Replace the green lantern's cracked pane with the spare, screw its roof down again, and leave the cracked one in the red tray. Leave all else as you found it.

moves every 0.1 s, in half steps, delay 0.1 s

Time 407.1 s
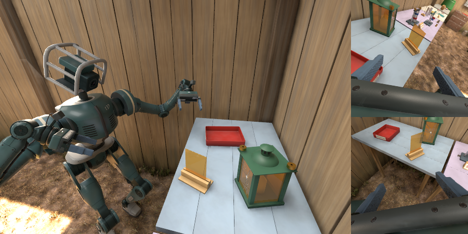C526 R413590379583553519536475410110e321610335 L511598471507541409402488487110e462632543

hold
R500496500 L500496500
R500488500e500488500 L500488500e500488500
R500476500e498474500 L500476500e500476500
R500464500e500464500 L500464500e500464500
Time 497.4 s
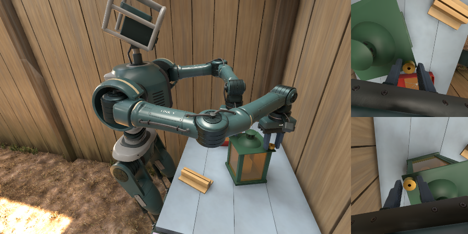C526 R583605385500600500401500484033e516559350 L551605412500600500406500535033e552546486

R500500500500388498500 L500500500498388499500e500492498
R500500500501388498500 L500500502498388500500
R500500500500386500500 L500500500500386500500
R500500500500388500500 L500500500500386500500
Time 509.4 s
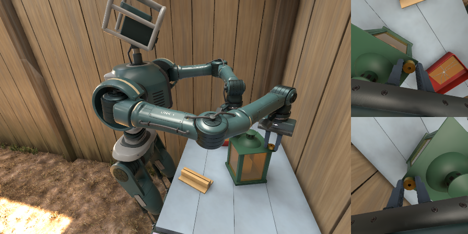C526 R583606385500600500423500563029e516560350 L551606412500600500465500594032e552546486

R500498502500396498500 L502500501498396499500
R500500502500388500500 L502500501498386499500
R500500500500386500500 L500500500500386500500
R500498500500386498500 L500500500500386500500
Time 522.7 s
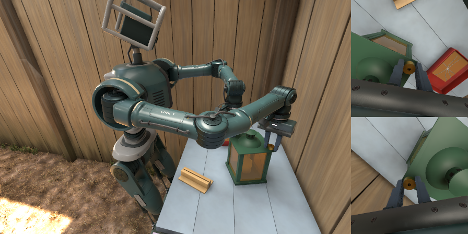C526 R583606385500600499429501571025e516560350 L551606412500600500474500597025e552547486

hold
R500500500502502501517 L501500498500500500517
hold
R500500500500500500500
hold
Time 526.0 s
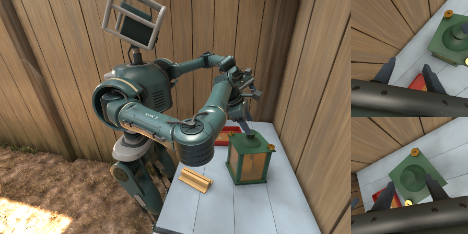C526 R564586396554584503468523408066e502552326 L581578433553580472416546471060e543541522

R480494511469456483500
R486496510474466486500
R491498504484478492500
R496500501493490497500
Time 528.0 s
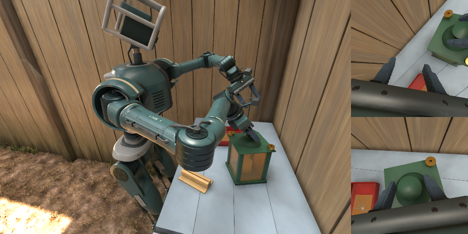C526 R572599399564577504506500400057e503558328 L581578433553580472416546471060e543541522

R500500500500500500460
R500500498500500500490
R500500498500500500490
R500500498500500500490
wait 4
R500482498
R501466496e499478496
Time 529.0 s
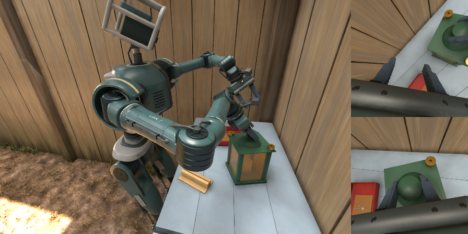C526 R572599399564577504506500400045e503558328 L581578433553580472416546471060e543541522

R503452487e496470493
R503444477
R501450459
R504466439
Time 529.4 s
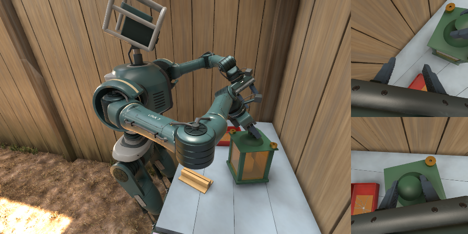C526 R572594396563578504506500400045e502554326 L581578433553580472416546471060e543541522

R505480427499500496500
R505490427
R506490437
R503494450e467498475
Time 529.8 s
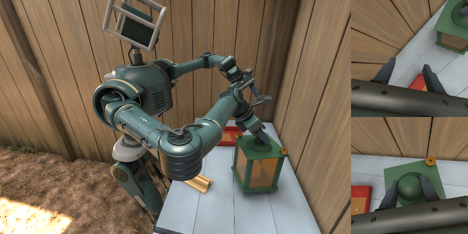C526 R574592381564577504506500400045e494554318 L581578433553580472416546471060e543541522

R500500467e480500486
R499506480e485502489
R498510490e493504496
R495508497e493506496
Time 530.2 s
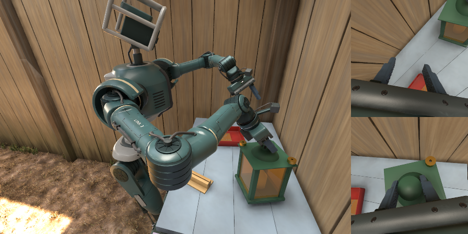C526 R575594373564577504506500400045e489555314 L581578433553580472416546471060e543541522

R494510501e498510500
R495510503e500508502
hold
R494496501
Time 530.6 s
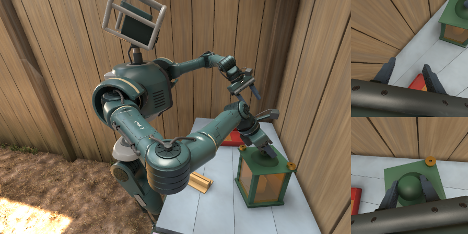C526 R575599372564577504506500400045e488557314 L581578433553580472416546471060e543540522

hold
hold
R499506502500500500519
hold
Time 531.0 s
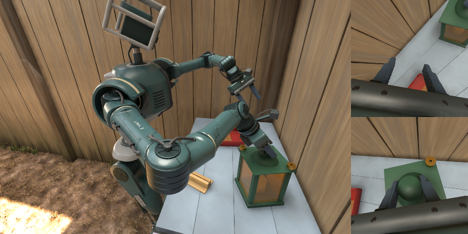C526 R575599372564576504506500400045e488557314 L581578433553580472416546471060e543540522

hold
hold
hold
hold
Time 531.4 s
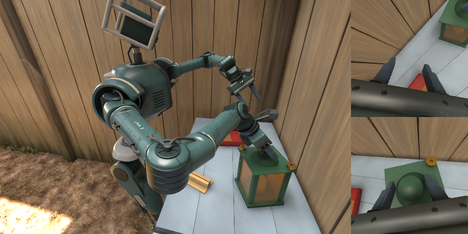C526 R575599372565576504506500400064e488557314 L581578433553580472416546471060e543540522

R487490499
R470466497
R457444483498500500500e470464478
R453434460493502504500
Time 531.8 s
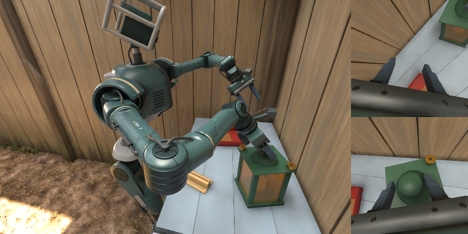C526 R572597372564576504506500400064e486556313 L581578433553580472416546471060e543541522

R463440429487504505496
R481456404481506507500
R495468390479508507500
R500470387479508505500
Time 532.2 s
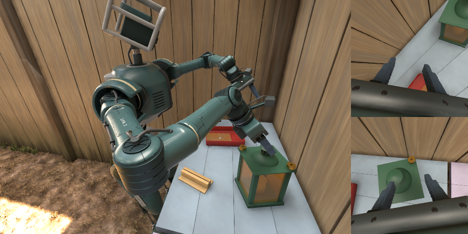C526 R565584358562578495504491400064e477549307 L581578433553580472416546471060e543541522

R499474400481508505500
R500478420484506504500
R501486451488504503500e489488496
R499494480
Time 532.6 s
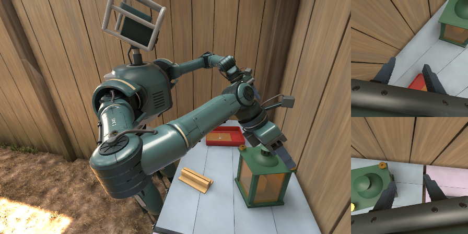C526 R565579337559579482499478402060e470547305 L581578433553580472416546471060e543541522

hold
hold
hold
hold
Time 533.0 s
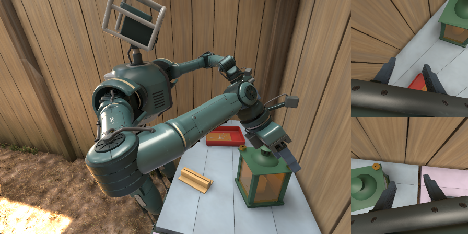C526 R564578334558579479498475403060e469545305 L581578433553580472416546471060e543541522

hold
hold
hold
hold
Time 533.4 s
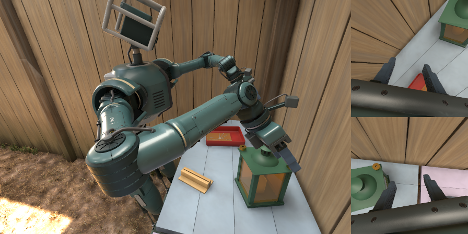C526 R564578335558579479498475403060e470545305 L581578433553580472416546471060e543541522

hold
hold
hold
hold
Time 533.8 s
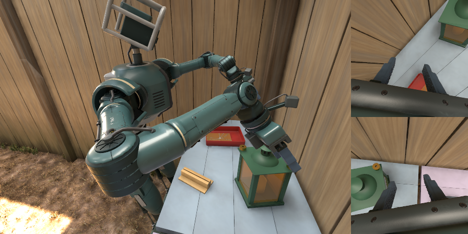C526 R564578335558579479498475403060e470545305 L581578433553580472416546471060e543541522

done
